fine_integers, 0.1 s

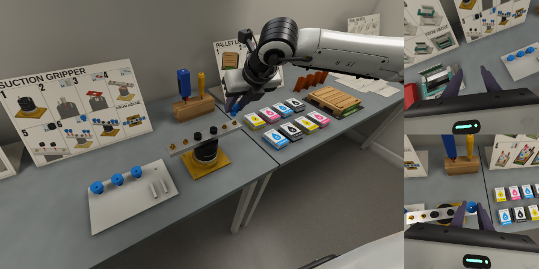R 550 -278 201, 50 -5 -86, -10 -99 0, 32. L 456 406 212, 54 -5 -84, -10 -100 0, 55. Base. Camera 147 -28 522, 68 -24 -69, -34 -94 0
54983,-27844,20112,30087,-1548,8102,3162,45588,40626,21184,29819,-1465,8865,5480,0,0,0

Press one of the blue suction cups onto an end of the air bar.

55007,-29057,18559,30040,-1562,8116,14,45598,40675,21158,29830,-1460,8858,5480,10,11,1
